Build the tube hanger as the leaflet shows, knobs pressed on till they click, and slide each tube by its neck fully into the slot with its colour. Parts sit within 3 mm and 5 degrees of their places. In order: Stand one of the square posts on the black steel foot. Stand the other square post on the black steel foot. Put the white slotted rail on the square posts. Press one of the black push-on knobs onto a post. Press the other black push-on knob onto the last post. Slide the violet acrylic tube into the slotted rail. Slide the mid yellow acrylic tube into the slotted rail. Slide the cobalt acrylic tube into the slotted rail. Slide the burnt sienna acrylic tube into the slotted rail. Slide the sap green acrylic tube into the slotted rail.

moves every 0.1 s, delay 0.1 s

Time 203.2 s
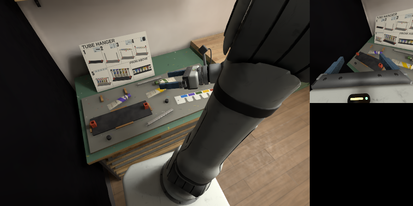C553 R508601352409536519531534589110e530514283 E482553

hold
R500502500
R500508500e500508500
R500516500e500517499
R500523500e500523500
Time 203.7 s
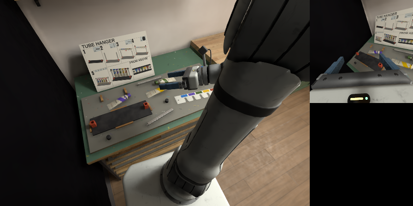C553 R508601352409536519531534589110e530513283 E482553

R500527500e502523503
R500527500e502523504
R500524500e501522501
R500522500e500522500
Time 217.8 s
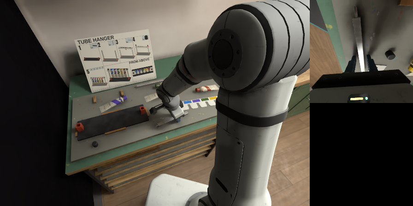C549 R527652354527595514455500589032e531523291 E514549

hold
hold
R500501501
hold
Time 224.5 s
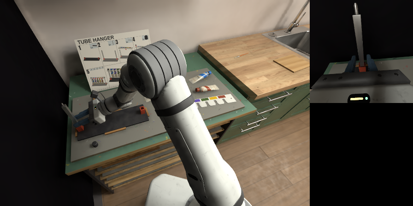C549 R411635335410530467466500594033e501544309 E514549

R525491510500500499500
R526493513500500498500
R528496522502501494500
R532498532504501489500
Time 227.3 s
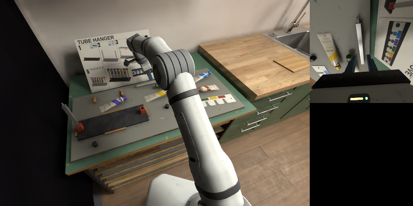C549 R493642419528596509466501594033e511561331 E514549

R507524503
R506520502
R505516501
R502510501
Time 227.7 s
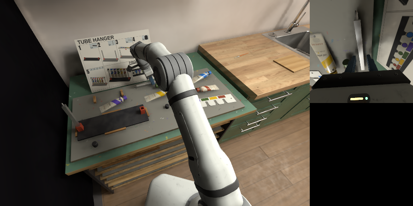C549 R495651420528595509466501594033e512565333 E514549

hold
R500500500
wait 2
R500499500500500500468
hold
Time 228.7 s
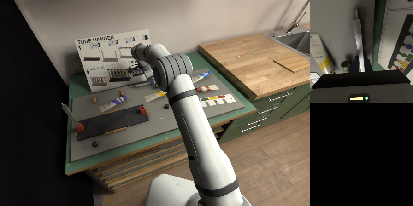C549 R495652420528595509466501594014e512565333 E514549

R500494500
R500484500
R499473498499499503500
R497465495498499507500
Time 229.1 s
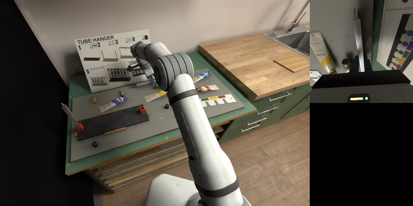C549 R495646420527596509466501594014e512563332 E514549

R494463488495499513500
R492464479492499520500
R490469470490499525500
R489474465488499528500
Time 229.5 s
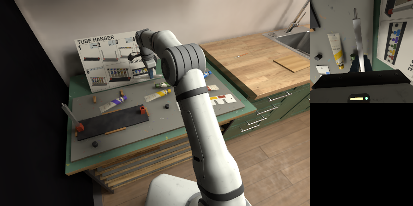C549 R492633412503600500464501593014e519552327 E514549

R488481464487499529500
R489485464487499530500
R489486463488500530500
R489486463489500531500
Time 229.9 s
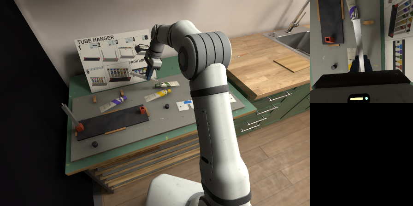C549 R487626398464592483463502593014e529544321 E514549

R489486463489501531500
R490486463489501530500
R490485463489501530500
R490485464490501530500
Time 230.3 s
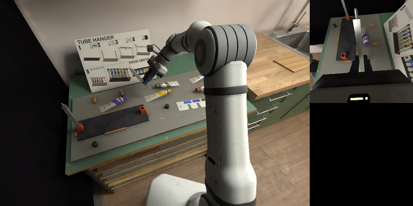C549 R483620383430566472463501593014e535539317 E514549

R492488467490501528500
R494491471491501525500
R495498478493501519500
R497507486495501511500
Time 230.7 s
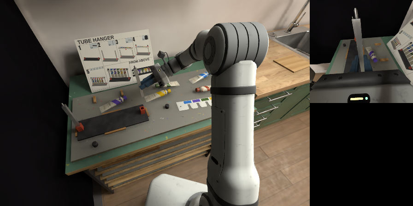C549 R480616372413537468465500594014e538538317 E514549

R499511493497501505500
hold
hold
hold
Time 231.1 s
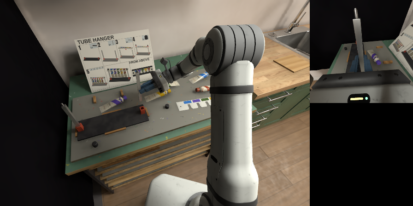C549 R480619369410530467466500594014e539540319 E514549

hold
R502501491
R505503483
R506506478500499500500
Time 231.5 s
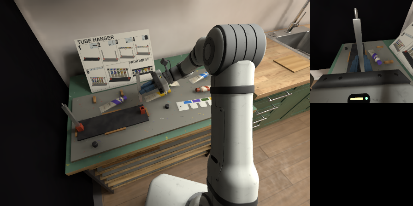C549 R481620366410530468466500594014e539539317 E514549

R506509480
R504510487
R502509494
R500509499
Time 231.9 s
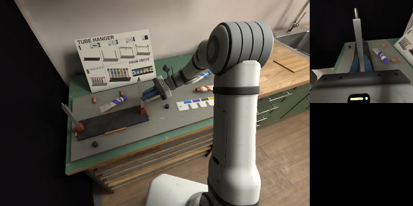C549 R483623361411530467465500594014e540538317 E514549

R500509500
R500505500
hold
hold
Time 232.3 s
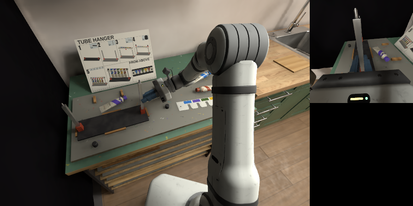C549 R483626361411530467465500594014e540539318 E514549

R500508500
R500515500
R500519500
R500517500
R501511499
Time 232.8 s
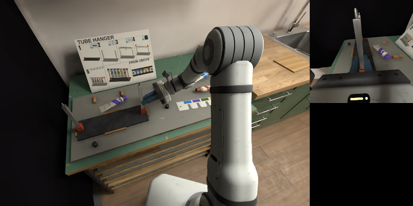C549 R482632361411530467465501594014e539543322 E514549

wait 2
R500502500
hold
R500502500500500499519
hold
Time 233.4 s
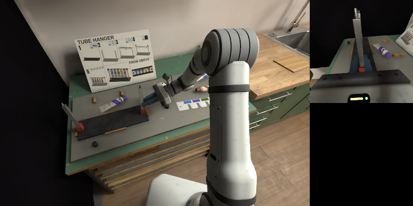C549 R482633361410529467465500594014e539543323 E514549

hold
hold
hold
hold
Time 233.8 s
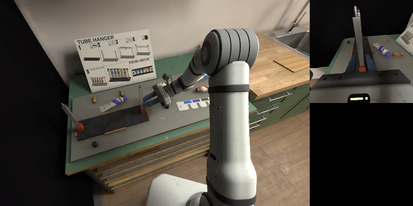C549 R483634361410530467465500594033e539543323 E514549

hold
hold
R510496503500500500540
R519493507500500500540
R527492510501501499540
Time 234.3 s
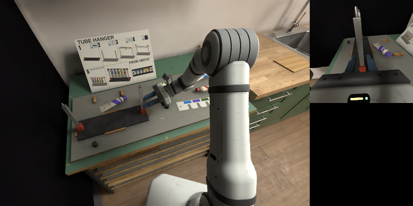C549 R485633362411530467465500594040e542543322 E514549

R529493512501501498540
R537496514503502492500
R548501515505502484500
R559505515507503476500
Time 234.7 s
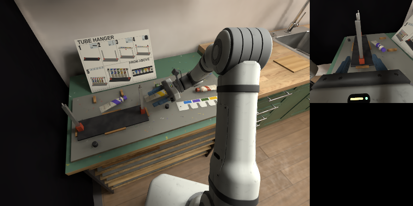C549 R498631367412537470467500594076e548541320 E514549

R567508515507503472500
R572509515508503469500
R575509515508503467500
R575508514508503467500
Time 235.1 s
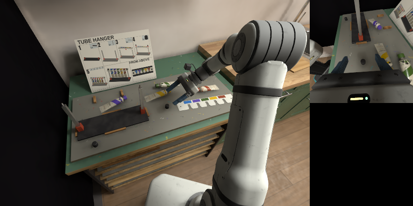C549 R525634373432570478471502596084e554535312 E514549

R576507514508503467500
R575506514509503468500
R572505513509503469500
R563504512508502472500
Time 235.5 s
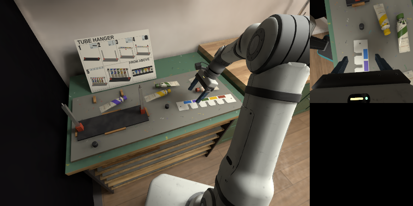C549 R556637379468594491477502597084e557532307 E514549

R553503510506502477500
R539502507504501483500
R527501505503501488500
R514501503502500493500
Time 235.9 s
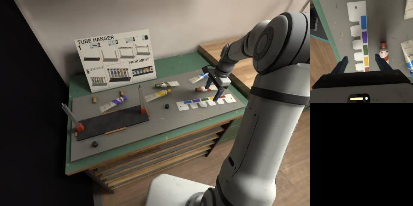C549 R575638383496600499479501598084e558531306 E514549

hold
hold
hold
hold
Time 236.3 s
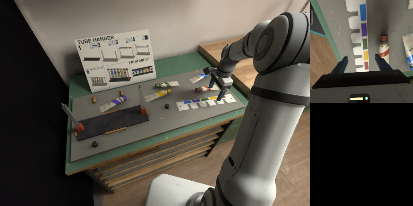C549 R578638383500600500479500598084e558531306 E514549

R499510499
R498521498
R498529498
R499529499
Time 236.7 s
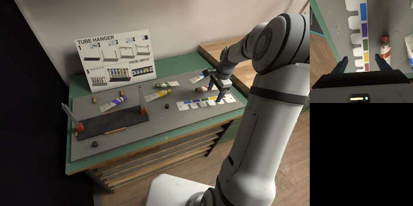C549 R577643383500600500479500598084e558533309 E514549

R500525499
R500519499
R500510500
R500504500
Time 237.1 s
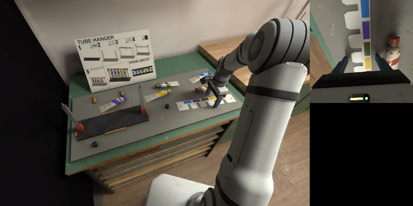C549 R577653382500600500479500598084e559536312 E514549

R500501500500500500500
hold
hold
R500500500500500500460
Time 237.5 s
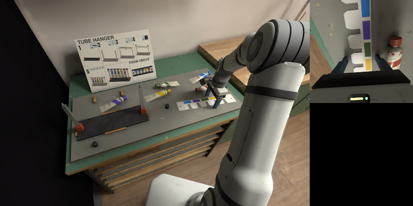C549 R577653382500600499479501598084e559536313 E514549

R500500500500500500460
R500500500500500500460
R500500500500500500460
R500500500500500500460
R500500500500500500460
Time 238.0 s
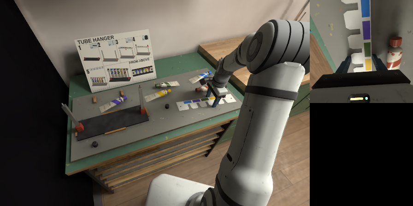C549 R577653382500600499479501598062e559536313 E514549

R500500500500500500490
R500500500500500500490
R500494500500500500490
R500484500
R496472499
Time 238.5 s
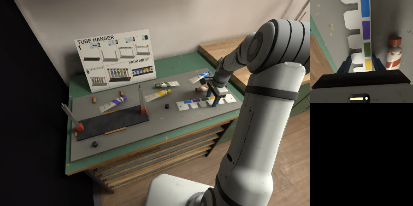C549 R577651382500600499479501598062e559535311 E514549

R490464496501498501500
R478460491501496501500
R464460486500494500500
R453461482500492500500
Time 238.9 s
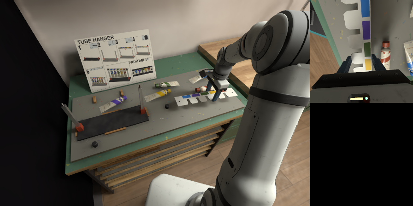C549 R569636379500600500474500597062e554528301 E514549

R447463480501490501500
R445465478502489501500
R443467477502489501500
R442469478501490501500
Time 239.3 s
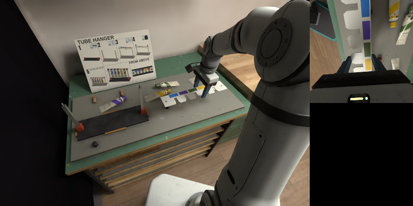C549 R547621371500600503461497592062e545521286 E514549

R442470479501491502500
R441471480501493502500
R440471480501495501500
R439472480
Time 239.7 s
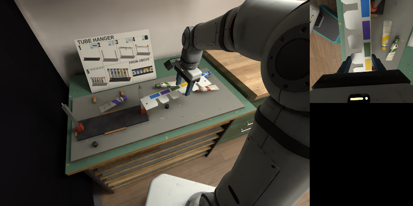C549 R524610362498600504452495587062e540517275 E514549

R439474482499500500500
R438476483498502500500
R437478483498503500500
R436479483498505499500
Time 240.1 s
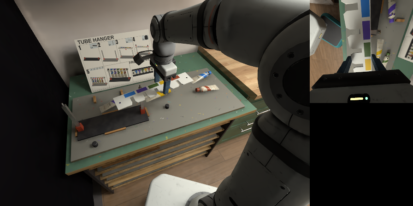C549 R499600355500600503453497588062e536517271 E514549

R435482484498506499500
R434485485498507500500
R434488485498507500500
R438494485499506501500
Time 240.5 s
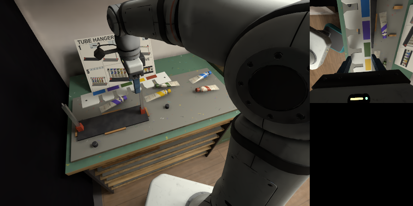C549 R473593348502600501461500592062e528519275 E514549

R444502487499505501500
R459511491
R477517496499502501500
R491517499
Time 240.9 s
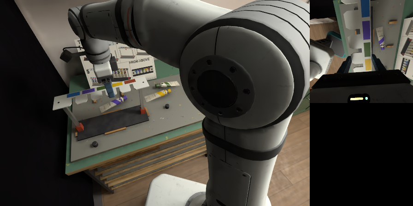C549 R456596344501600500466500594062e520521278 E514549

R498509500
hold
hold
hold
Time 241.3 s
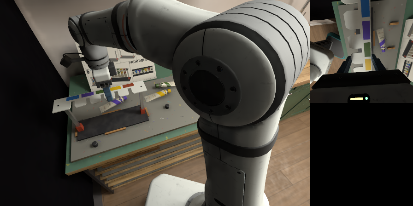C549 R456599344501600500466500594062e519522279 E514549

R496501509
R493503517
R493507520
R495509515
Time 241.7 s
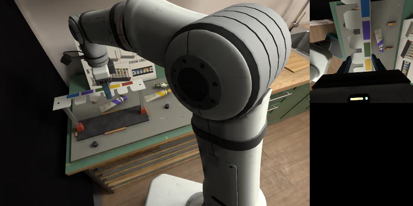C549 R454600349501600500466501594062e516524283 E514549

R498506507
hold
hold
R500499500
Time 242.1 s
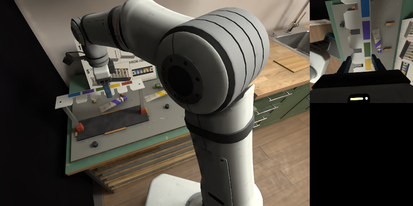C549 R453602351501600500466500594062e515525285 E514549

hold
R500501500
R500504500500499500500
R500506500
R500507500
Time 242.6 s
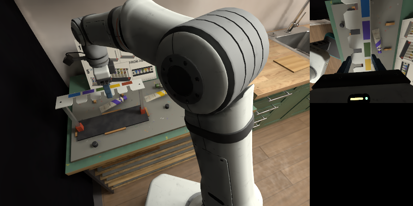C549 R453603351501600500465500594062e514525285 E514549

R501505500
hold
R500500500
hold
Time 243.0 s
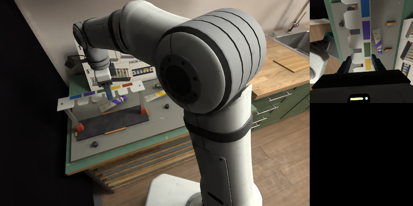C549 R453605351501600500465500594062e514525285 E514549

hold
R500501500
R500503500
R500505500
R500505500
hold
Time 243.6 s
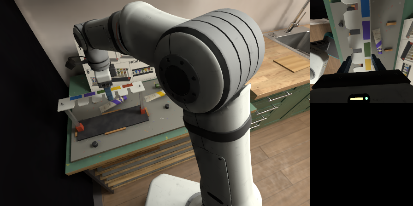C549 R453607351501600500465500594062e514525285 E514549

hold
hold
R500501500500500500517
hold
hold
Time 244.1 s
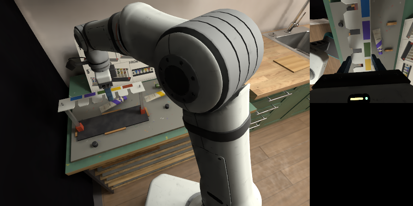C549 R453607352501600500465500594062e514525286 E514549

hold
hold
hold
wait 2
R502490500
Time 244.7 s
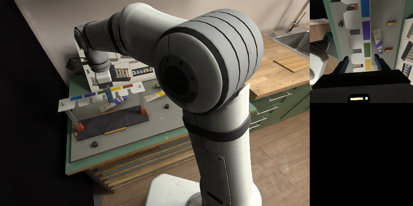C549 R453607351501600500465500594079e514525286 E514549

R506481501499502501500
R520479505499507501500
R536485509499513501500
R551492513500518502500
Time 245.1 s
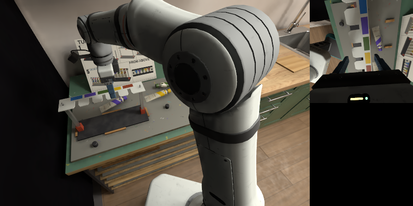C549 R461600353500600499474501597079e519523284 E514549

R560496514500521502500
R564500515501523503500
R565503515501525503500
R564511514502529504500
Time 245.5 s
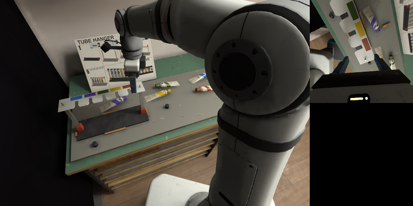C549 R485600359495600500506500600079e530519279 E514549

R560520514503533505500
R548537514505536506500
R537550515506537506500
R528557514506536506500
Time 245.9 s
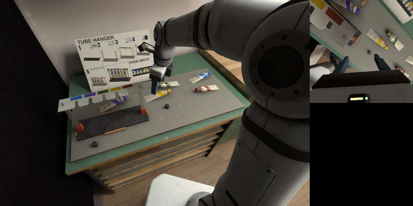C549 R505613365489599510552497585079e537518278 E514549

R525557513505534506500
R521551510504528506500
R517542508503523505500
R512531506502517503500
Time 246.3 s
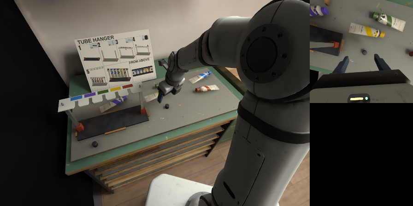C549 R514632369487597519580499561079e537520283 E514549

R508522504501511502500
R504511502501506501500
hold
hold
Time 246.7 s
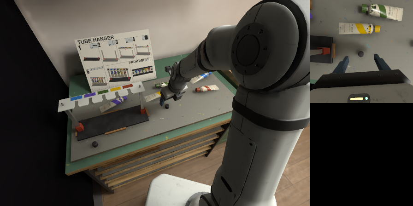C549 R517640371487597523588500548079e537522288 E514549

hold
hold
R498509500499499500463
R497518501499499499500
R497523503
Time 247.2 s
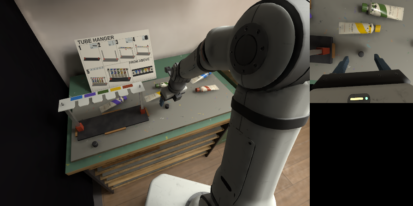C549 R516643371488597522587500549070e537523291 E514549

R497522504
R498519503
R498515503
R499509502
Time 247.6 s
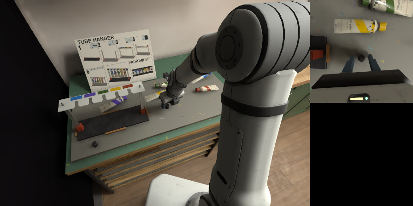C549 R515651372488597522587500549042e535526297 E514549

hold
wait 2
R500499500500500500460
hold
hold
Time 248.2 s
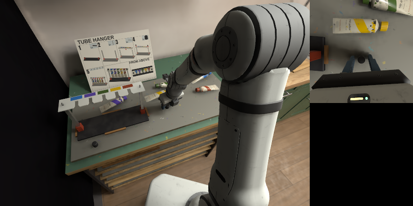C549 R515652372488597522587500549036e535526298 E514549

R500500500
hold
hold
R500494500
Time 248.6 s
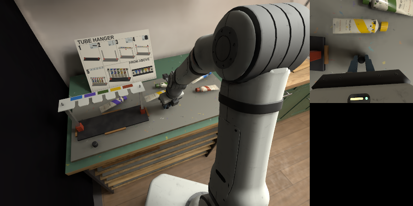C549 R515652372488597522587500549021e535526298 E514549

R500482500
R497469499500499500500
R493461498500497500500
R486453497499495500500
